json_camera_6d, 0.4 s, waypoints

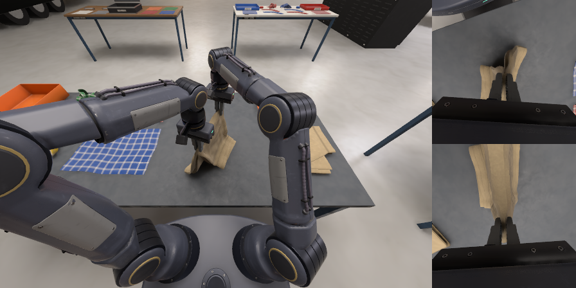R 15 -147 663, 0 61 79, -93 -29 22, 8. L -65 13 538, 0 62 79, -93 -28 23, 7. Base. Head 0 52. Camera 1459, 0 -61 -79
{"right": {"position": [0.015, -0.147, 0.663], "rotation": [-0.363, 0.735, -0.573, -0.932, -0.288, 0.221], "gripper": 0.008}, "left": {"position": [-0.065, 0.013, 0.538], "rotation": [-0.362, 0.736, -0.572, -0.932, -0.283, 0.226], "gripper": 0.007}, "base": [0.000, 0.000, 0.000], "head": [0.000, 0.909]}

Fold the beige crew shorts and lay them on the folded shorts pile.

{"right": {"position": [0.035, -0.153, 0.619], "rotation": [-0.531, 0.670, -0.519, -0.847, -0.416, 0.330], "gripper": 0.004}, "left": {"position": [-0.081, -0.007, 0.505], "rotation": [-0.532, 0.666, -0.523, -0.847, -0.421, 0.325], "gripper": 0.004}, "base": [0.000, 0.000, 0.000], "head": [0.000, 0.908]}
